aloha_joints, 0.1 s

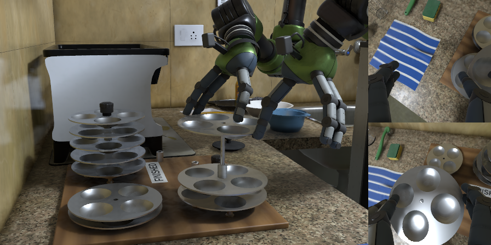R joints -39 9 106 33 -69 102, 497 170 1042, 49 25 -83, 30 -95 -11, 124, tips 0 -71 146, 12 69 147, -12 71 146. L joints 27 -11 132 36 -100 86, 434 338 1037, 36 26 -89, 34 -93 -13, 119, tips 0 68 146, 12 -68 147, -12 -68 147. Torso joints 735. Camera 769 871 1188, -28 -93 -22, -96 29 0
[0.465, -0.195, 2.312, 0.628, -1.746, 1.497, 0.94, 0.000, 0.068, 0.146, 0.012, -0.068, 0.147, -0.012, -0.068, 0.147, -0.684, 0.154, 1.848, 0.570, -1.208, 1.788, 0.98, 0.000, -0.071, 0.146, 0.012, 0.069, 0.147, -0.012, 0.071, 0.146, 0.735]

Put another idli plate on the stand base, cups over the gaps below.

[0.464, -0.200, 2.307, 0.634, -1.736, 1.494, 1.00, 0.000, 0.079, 0.141, 0.012, -0.068, 0.147, -0.012, -0.068, 0.147, -0.688, 0.150, 1.843, 0.574, -1.197, 1.787, 0.86, 0.000, -0.070, 0.146, 0.012, 0.069, 0.146, -0.012, 0.052, 0.150, 0.735]
